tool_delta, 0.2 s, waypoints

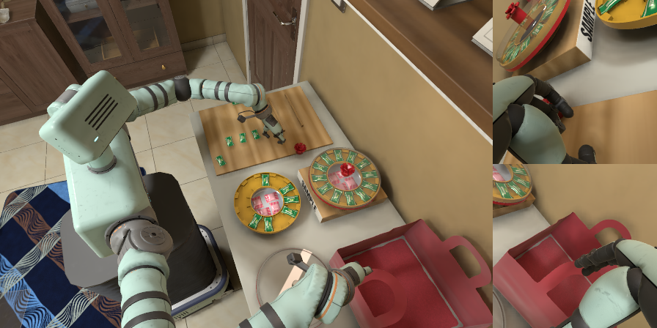R 177 697 139, 0 100 0, 90 0 43, 81, tips 13 -10 103, 18 89 104, 3 90 105. L 59 901 694, 1 100 -1, -81 2 59, 23, tips 14 -15 91, 13 -64 92, 5 -37 62. Base. Camera 955, -4 84 55, 100 5 0

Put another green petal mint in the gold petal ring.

R500500500500500500500i500500500 L455547501500500487501t499501500i500500500m500500500 B500500500
